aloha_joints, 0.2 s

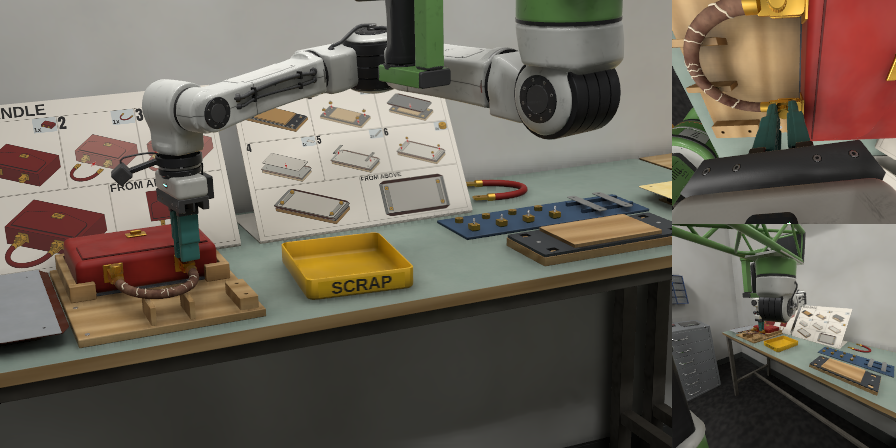R joints -5 93 -96 99 93 -84 -163, 716 411 60, 0 0 -100, 100 -6 0, 14. Torso joints 292. Base. Camera -758 1048 563, 82 -50 -28, -53 -85 -4
[-0.087, 1.629, -1.669, 1.733, 1.616, -1.467, -2.839, 0.15, 0.292, 0.000, 0.000, 0.000]

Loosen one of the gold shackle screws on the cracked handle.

[-0.085, 1.627, -1.666, 1.735, 1.612, -1.468, -2.884, 0.31, 0.292, 0.000, 0.000, 0.000]
